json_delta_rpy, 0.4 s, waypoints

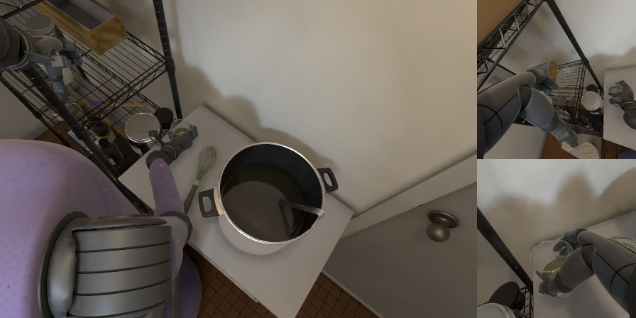R 539 -262 63, 79 17 -59, 21 -98 0, 60, tips 17 2 106, 26 78 107, 7 78 107. L 407 -79 484, 0 0 -100, -100 0 0, 83, tips 17 11 104, 26 -92 107, 7 -92 107. Camera -13 -354 916, 44 -12 -89, -9 -99 9

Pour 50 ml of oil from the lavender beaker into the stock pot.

{"right": {"position": {"x": -0.2, "y": -0.2, "z": 4.3}, "grip": 0.54, "thumb": {"thumb_x": 0.7, "thumb_y": 23.6, "thumb_z": -1.4}, "index": {"index_x": 0.0, "index_y": -16.5, "index_z": -2.1}, "middle": {"middle_x": 0.0, "middle_y": -8.5, "middle_z": -0.1}}, "left": {"position": {"x": 0.2, "y": -0.1, "z": -0.1}}}
